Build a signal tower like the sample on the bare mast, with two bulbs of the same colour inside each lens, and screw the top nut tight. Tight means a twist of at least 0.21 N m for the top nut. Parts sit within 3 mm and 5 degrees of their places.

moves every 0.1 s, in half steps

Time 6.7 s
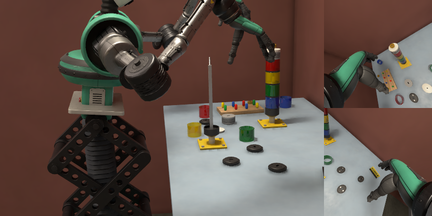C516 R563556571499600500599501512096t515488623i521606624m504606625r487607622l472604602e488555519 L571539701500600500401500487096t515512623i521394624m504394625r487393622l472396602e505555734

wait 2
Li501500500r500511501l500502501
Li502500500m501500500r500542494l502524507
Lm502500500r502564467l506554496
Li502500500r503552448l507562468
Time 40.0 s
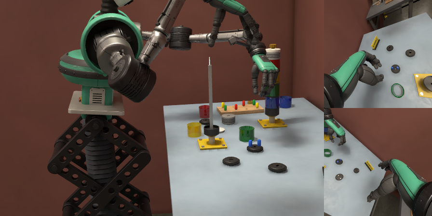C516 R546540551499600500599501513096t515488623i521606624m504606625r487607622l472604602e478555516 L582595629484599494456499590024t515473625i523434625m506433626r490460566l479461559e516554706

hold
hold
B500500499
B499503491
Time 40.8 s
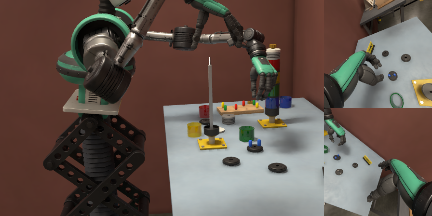C516 R531540543499600500600501500096t515488623i521606624m504606625r487607622l472604602e462555516 L577595615483599496468498595024t515473625i523434625m506433626r490460566l479461559e520553701

B490520430
B490520431
L500500500 B491517438
B493514450
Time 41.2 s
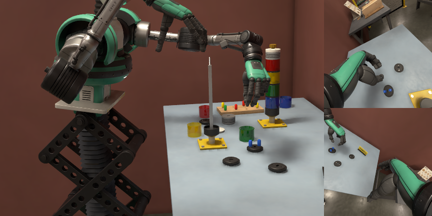C516 R507540535500600501598500482096t515488623i521606624m504606625r487607622l472604602e434555521 L565595598483599499486498599024t515473625i523434625m506433626r490460566l479461559e525553692

B496509466
B498504484
hold
hold
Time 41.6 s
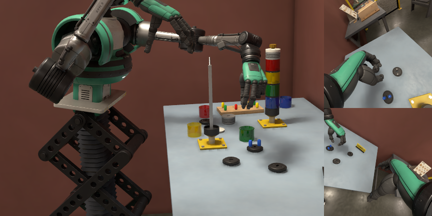C516 R502540533499600501597501477096t515488623i521606624m504606625r487607622l472604602e426555524 L563595594483599500490498600024t515473625i523434625m506433626r490460566l479461559e527553689

hold
L499498502
hold
hold
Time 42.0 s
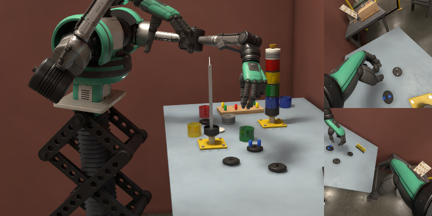C516 R502540533499600501597501477096t515488623i521606624m504606625r487607622l472604602e426555524 L562595594483599500490498600024t515473625i523434625m506433626r490460566l479461559e527553689

hold
hold
R500508500e504510501 L500508500e500522497
R502522501e511526499 L500522500e501548496
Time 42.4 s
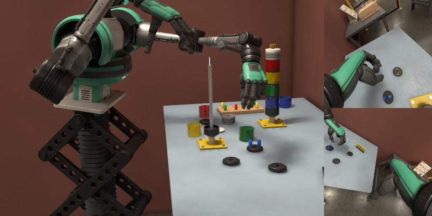C516 R502541533499600501597501477096t515488623i521606624m504606625r487607622l472604602e426555524 L562596594483599500490499600024t515473625i523434625m506433626r490460566l479461559e527555689

R503538500e517546498 L500542500e504574495
R504548498502500501500e521558499 L503550500502500501500e505584497
R504558498e524570499 L503560500e505588497
R503556500499500502500e523568500 L500556500e508584499
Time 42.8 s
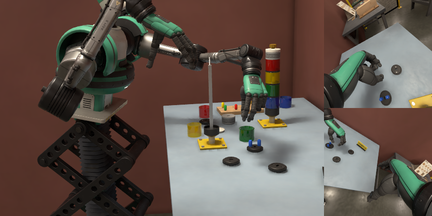C516 R503552533499600501597501477096t515488623i521606624m504606625r487607622l472604602e430567524 L563608594482598500490498599024t515473625i523434625m506433626r490460566l479461559e528571688

R500548500e520560498 L497548500e510576500
R499542502e518552497 L499542502499500502500e512570502
R499542502e518552497 L500542500e512568502
R500544500e517552495 L500544500e513568500
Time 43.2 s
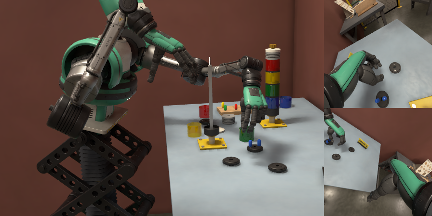C516 R503561533498600500597502477096t515488623i521606624m504606625r487607622l472604602e434580524 L563617594481598500490498600024t515473625i523434625m506433626r490460566l479461559e530586689

R500542500e514550496 L500542500e513568500
R500544500e509548495 L500542500e511570499
R497544500e505544494 L500542500e513570497
R497542500e502542494 L497542500e513572497
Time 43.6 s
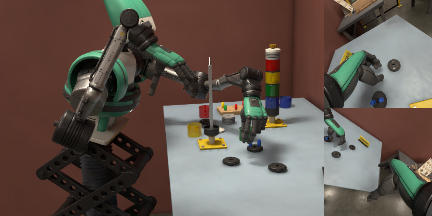C516 R503570533498600500597502477096t515488623i521606624m504606625r487607622l472604602e436590523 L563626594481598500490498599024t515473625i523434625m506433626r490460566l479461559e532600688

R497538500e501540493 L500538500e513570497
R497534500e501534493 L500530500501500498500e514568496
R496524502e501526493 L497520500500500497500e515562491
R496508502501500498500e499514494 L497504500e509542492
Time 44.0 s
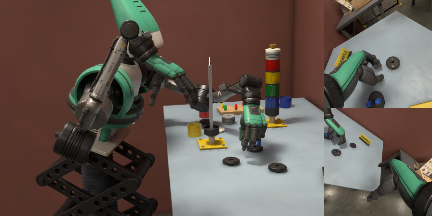C516 R503576533499600500597501477096t515488623i521606624m504606625r487607622l472604602e436597521 L563632594482598500490498599024t515473625i523434625m506433626r490460566l479461559e535614688

Le501514493
R496496502
hold
hold
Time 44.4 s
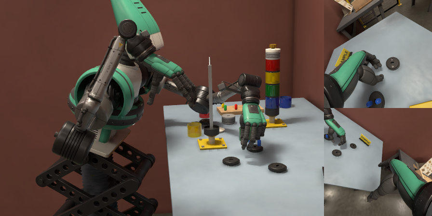C516 R502576533500600501597501477096t515488623i521606624m504606625r487607622l472604602e436597521 L562631594483599500490499599024t515473625i523434625m506433626r490460566l479461559e535616687

hold
Li500499500m500501499
Lt500506501i500491502m499505497
Lt500519502i497478503m499518482
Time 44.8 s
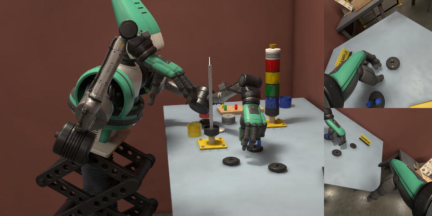C516 R502576533499600501597501477096t515488623i521606624m504606625r487607622l472604602e436597521 L562631594483598500490498599027t514475625i523429627m506436624r490460566l479461559e535616687

Lt500532500i495470500m499523465
Lt501532498i496470497m500515459
Lt501523497i497481496m500506469
Li496490497m501500484
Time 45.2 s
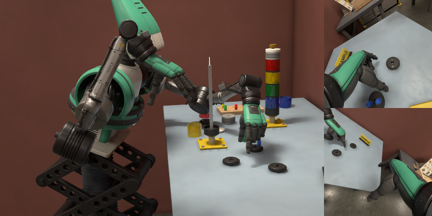C516 R502576533499600501597501477096t515488623i521606624m504606625r487607622l472604602e436597521 L563632594483598500490498599069t515510624i519396624m506456579r490460566l479461559e535616687

Lm501500493
hold
hold
R500500500 L499500502500502500500
L496500505500504503500e508488509
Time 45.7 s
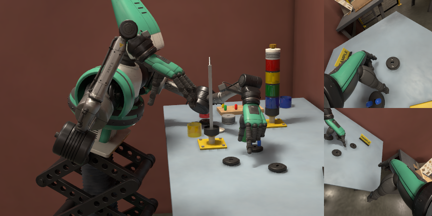C516 R502576533499600501597501477096t515488623i521606624m504606625r487607622l472604602e436597521 L562632594483598500491498600071t515512623i515396624m507456575r490460566l479461559e535616687

L494502508502506507500e516474518
L497504513503508513500e523460526
L501504521502506517500e525452533
L510500532501500521500e524442540
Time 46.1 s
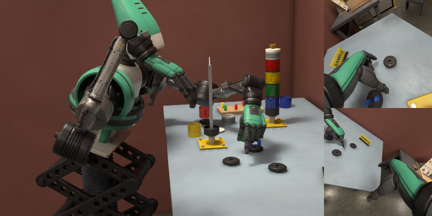C516 R502576533499600501597501477096t515488623i521606624m504606625r487607622l472604602e436597521 L562632596475597503495496600071t515512623i515396624m507456575r490460566l479461559e539609692

L520494539500494526500e522436546
L533488548499488527500e518434548
L545482552496480527500e514436550
L554472554493476525500e509438549
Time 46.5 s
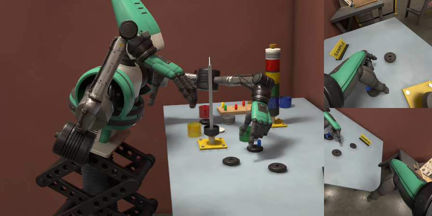C516 R502576533499600501597501477096t515488623i521606624m504606625r487607622l472604602e436597521 L567630605459591499488496599071t515512623i515396624m507456575r490460566l479461559e543596701

L557468551491474521500e503446544
L552468544492476517500e499456536
L542472534493480512500e499466527
L526484521494486508500e501480518
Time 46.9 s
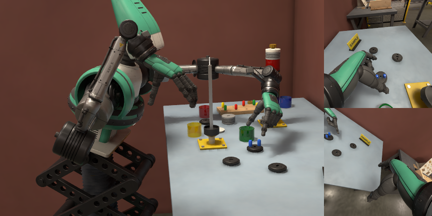C516 R502576533499600501597501477096t515488623i521606624m504606625r487607622l472604602e436597521 L577624614449585486473499596071t515512623i515396624m507456575r490460566l479461559e543587709

L512492510
hold
L500498500
hold
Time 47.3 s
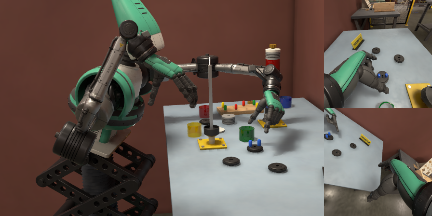C516 R502576533499600501597501477096t515488623i521606624m504606625r487607622l472604602e436597521 L579622615448584483470500595071t515512623i515396624m507456575r490460566l479461559e543585710

hold
hold
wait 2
L499516502t500495501i500501500
L499532502t500491501i500505501
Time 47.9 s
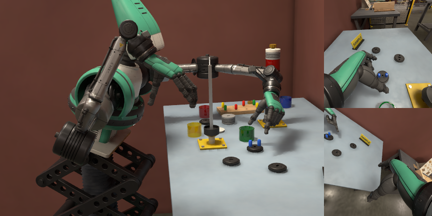C516 R502576533499600501597501477096t515488623i521606624m504606625r487607622l472604602e436597521 L579625615448584483470500595067t516509624i515398625m507456575r490460566l479461559e543586710

L500540500i500505501
L500532500t499494501i499502500
L500518500t499497500
hold
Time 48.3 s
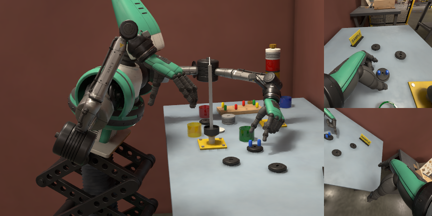C516 R502576533499600501597501477096t515488623i521606624m504606625r487607622l472604602e436597521 L579630615448584483470500595055t515502625i515407627m507456575r490460566l479461559e543589710

hold
Li500496498
Lt500499500i500494498
Lt500495500i500496499m500500499
Lt501500500i500493498
Lt500501500i500497498
hold
L498506499t500497500i500503499
L498520499i500496499
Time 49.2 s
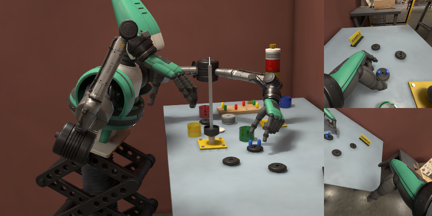C516 R502576533499600501597501477096t515488623i521606624m504606625r487607622l472604602e436597521 L579631615448584483470500595052t515499624i515407627m507456574r490460566l479461559e543589710

L497534497t500492501i500499500m500500498r500500498l500500499
L495542496t500499500i500497499m500500501r500500501l500500501
L491540495i500501499r500500501l500500501
L488532496i500505499
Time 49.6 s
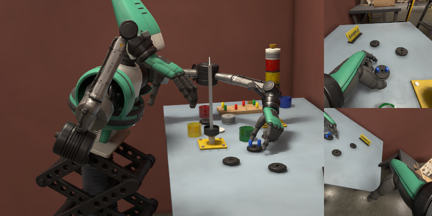C516 R502576533499600501597501477096t515488623i521606624m504606625r487607622l472604602e436597521 L578639614448584483470500595051t515496625i515405626m507456574r490460566l479461560e543593709

L490522497t500497500i500500501m500500499r500500499l500500499e499502502
L491518498t500500499i500500499m499500500r499500500l501500500
L496512499t499500500i500499499
L497508500t500497500i500505499m500500499r500500499l500500499
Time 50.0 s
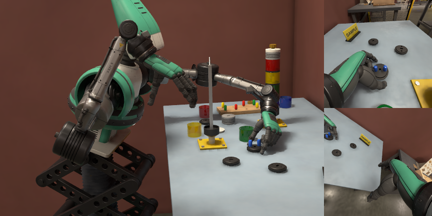C516 R502576533499600501597501477096t515488623i521606624m504606625r487607622l472604602e436597521 L576642613448584483470500595049t516495624i515407625m506456574r490460566l479461560e543594709

Lt499492501i500509501m500500497r500500497l500500497
Lt498502500i500503500m501500500r501500500l500501500
Lm500500501r500500501l500500501
Lt498499500
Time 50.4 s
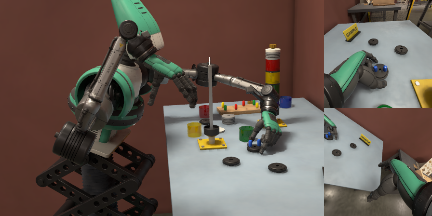C516 R502576533499600501597501477096t515488623i521606624m504606625r487607622l472604602e436597521 L576642613448584483470500595046t517494625i515411626m506456574r490460566l479461559e543594709

Lt498493500i500505500
Lt498489500i500511500
Li500512500
Lt498490500i500512500
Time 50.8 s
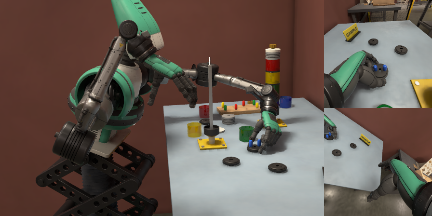C516 R502576533499600501597501477096t515488623i521606624m504606625r487607622l472604602e436597521 L576642613448584483470500595036t517488625i515418626m506456574r490460566l478461559e543594709

Lt498501500i500501500
Lt498496500i500505500m500500499r500500499l501500499
Lt499491499i501509499m500500497r500500497l501500497
Lt499488499i501512499
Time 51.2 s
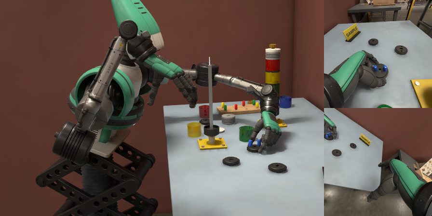C516 R502576533499600501597501477096t515488623i521606624m504606625r487607622l472604602e436597521 L576642613448584483470500595035t517488625i516419626m506456572r490460564l479461558e543594709

Lm500500497r500500497
Lt498486498i500513498m500500497r500500497l501500498
Lm500500497l501499498
hold
Li501513499m500500497r500500497l500500498
L500498500
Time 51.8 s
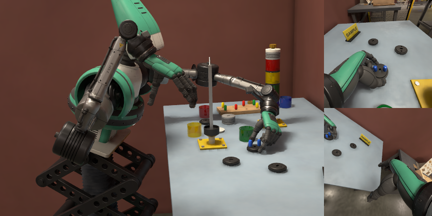C516 R502576533499600501597501477096t515488623i521606624m504606625r487607622l472604602e436597521 L576642613448584483470500595035t517488624i515420625m506456568r490460560l479460554e543594709

L500486500m500500497l500500498
L499456502500496500500m500500497r500499498l500499498
L493414502500492500500t502486499
L485396506500484500500e497444542
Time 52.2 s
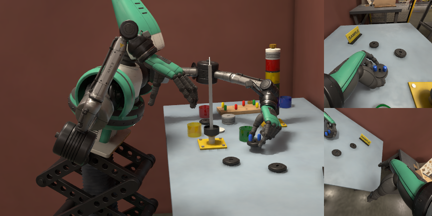C516 R502576533499600501597501477096t515488623i521606624m504606625r487607622l472604602e436597521 L576634614449584482467500594034t515487624i515419625m506456564r490460557l479459552e543591712

L471402507500472500500m500499499r500499499l500499499
L466424511502466501500
L467440509500468500500
L474458507500476500500r499498499
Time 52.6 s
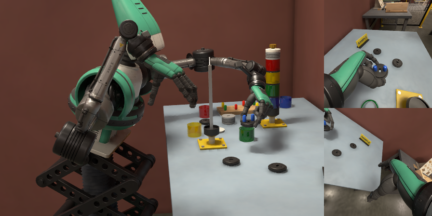C516 R502576533499600501597501477096t515488623i521606624m504606625r487607622l472604602e436597521 L570617615454584472448500586035t516487625i515419625m506455563r490459557l478458551e540579724

L482472503499484502500
L490484502499492502500
hold
hold
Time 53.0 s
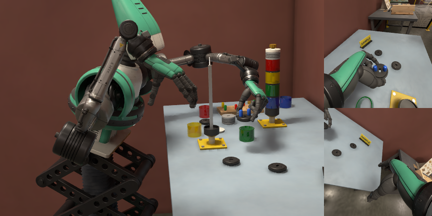C516 R502576533499600501597501477096t515488623i521606624m504606625r487607622l472604602e436597521 L567613615456584468442500581035t516487625i515419625m506455563r490457556l478458551e538577727

hold
B499504500
B497513499
L499500504500498500500 B493527499
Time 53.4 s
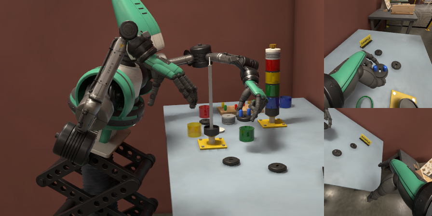C516 R502577534499600501597501477096t515488623i521606624m504606625r487607622l472604602e436597523 L567613616456584469442500582035t516487625i515419625m506455563r490457556l478458551e539577729

L499498507 B490540499
B488549499
B487552498
B487549498
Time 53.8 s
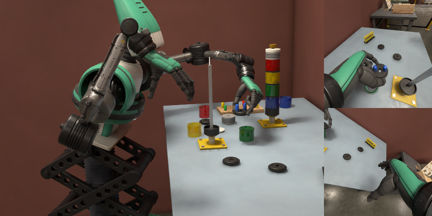C516 R501576554499600501597501477096t515488623i521606624m504606625r487607622l472604602e435597542 L567613636456584468442500581035t516487625i515419625m506455563r490457556l478458551e538576748

B489542499
B492531499
B496517499
hold
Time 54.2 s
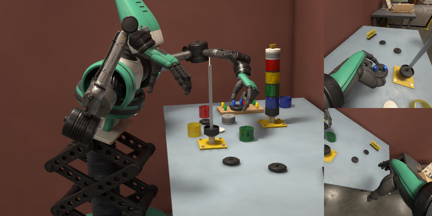C516 R500575568499600500597501477096t515488623i521606624m504606625r487607622l472604602e434597555 L566613650456584468442500581035t516487625i515419625m506455563r490457556l478458551e538576761

hold
Lt502487498i500514498
hold
hold
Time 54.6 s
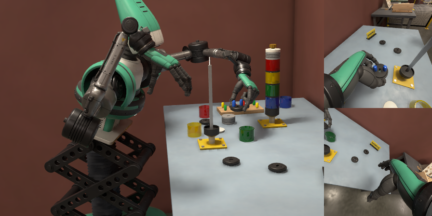C516 R501576567499600501597501477096t515488623i521606624m504606625r487607622l472604602e434597555 L566613649456584468442500581035t517487624i514420625m506455563r490457556l478458551e538576761

hold
hold
hold
hold
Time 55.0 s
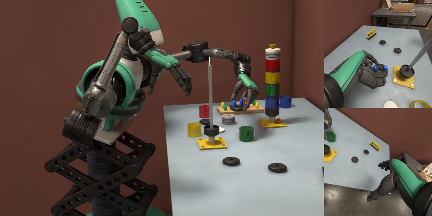C516 R501576567499600501597501477096t515488623i521606624m504606625r487607622l472604602e434597555 L566613649456584468442500581035t517487624i514420625m506455563r490457556l478458551e538576761

L493488502500494500500
L483476505500486500500
L472456509500474500500t499486499i502513499
L464444509500466500500
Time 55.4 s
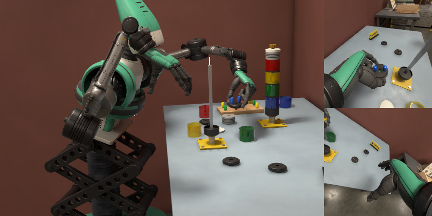C516 R501576567499600501597501477096t515488623i521606624m504606625r487607622l472604602e434597555 L564609649459584464434500576035t517487624i514420625m506455563r490457556l478458551e536572764

L460434511500462500500
L458434510500462500500e465434528
L458434510500460500500
L458434510502460501500
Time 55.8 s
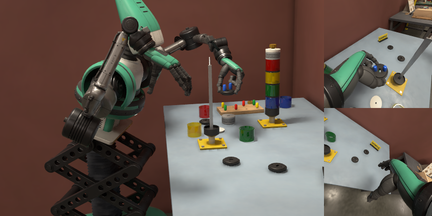C516 R501576567499600501597501477096t515488623i521606624m504606625r487607622l472604602e434598555 L556596651470584454416501555035t516487625i515419625m506455563r490457556l478458551e529560770

L458432510502460501500
L457432509502460501500
L457434509500460500500e478458495
L457436509500460500500e489470488
